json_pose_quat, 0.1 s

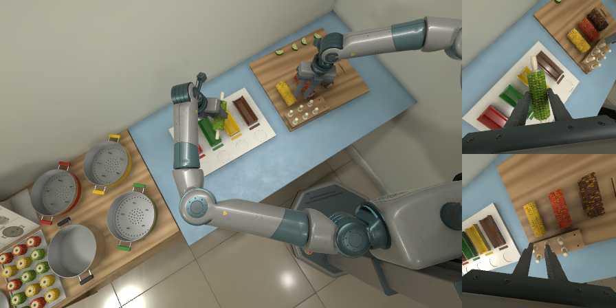R 605 148 140, -3 20 -98, -33 -93 -18, 30. L 612 495 153, 6 -33 -94, -44 -86 27, 45. Base. Camera 187 499 1086, 26 -1 -96, -27 -96 -7
{"right": {"position": [0.605, 0.148, 0.140], "rotation": [0.099, -0.981, 0.165, 0.034], "gripper": 0.030}, "left": {"position": [0.612, 0.495, 0.153], "rotation": [0.155, 0.962, -0.216, 0.067], "gripper": 0.045}, "base": [0.000, 0.000, 0.000]}

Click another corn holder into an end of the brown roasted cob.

{"right": {"position": [0.593, 0.099, 0.114], "rotation": [0.013, -0.986, 0.166, 0.004]}, "left": {"position": [0.609, 0.538, 0.126], "rotation": [0.059, 0.998, -0.002, 0.012], "gripper": 0.033}}
